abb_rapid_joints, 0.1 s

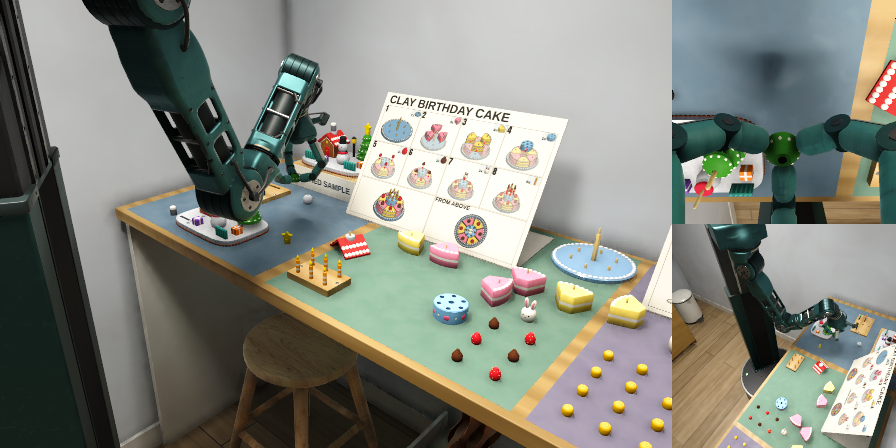R joints -43 18 117 29 -103 147, 339 306 112, 1 0 -100, 0 -100 0, 23, tips 0 -21 136, 16 9 136, -17 10 136. Torso joints 644. Base. Camera 100 -760 498, 27 87 -41, 96 -29 0
MoveAbsJ [-42.5,17.8,116.8,28.8,-103.2,146.9], vmax, fine, tool0;
g_MoveTo 22.8;
Set_thumb [0.0,-20.9,135.9];
Set_index [16.2,9.4,135.8];
Set_middle [-16.9,9.7,135.6];
Set_torso [643.9];
Set_base [0.0,0.0,0.0];

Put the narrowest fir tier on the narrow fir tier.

MoveAbsJ [-50.5,15.4,120.5,29.6,-104.7,147.7], vmax, fine, tool0;
g_MoveTo 19.5;
Set_thumb [0.0,-19.7,135.3];
Set_index [14.5,8.6,135.1];
Set_middle [-15.6,8.9,134.9];
Set_base [-0.2,0.0,0.0];
